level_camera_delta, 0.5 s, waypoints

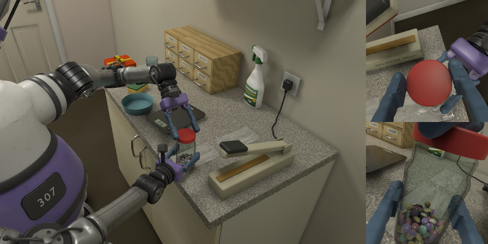R 12 650 716, 52 10 85, 85 0 -52, 66. L 10 556 714, 37 67 -65, -87 -1 -50, 60. Camera 712, 0 59 81, 100 0 0

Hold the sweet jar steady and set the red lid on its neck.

R500500500500500500491 L501500501501551499491
